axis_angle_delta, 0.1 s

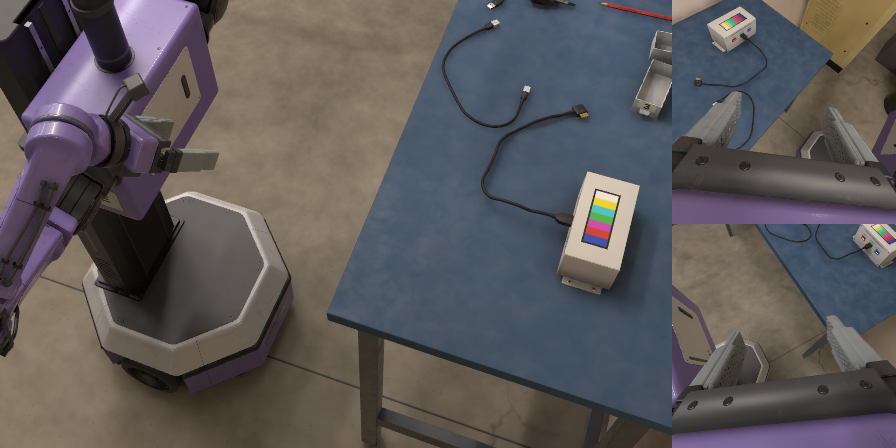R 294 -179 318, 38 63 -67, 92 -36 17, 94. L 466 353 355, 41 -68 -61, -84 -54 4, 94. Base. Camera 799 -762 1303, -22 47 -86, 93 37 -4

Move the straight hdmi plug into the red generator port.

right position: 0.5 0.1 -0.2; rotation: -0.18 0.98 0.05 0.3
left position: 0.5 0.1 -0.3; rotation: -0.20 0.98 -0.05 0.3
base: 3.6 0.1 2.9
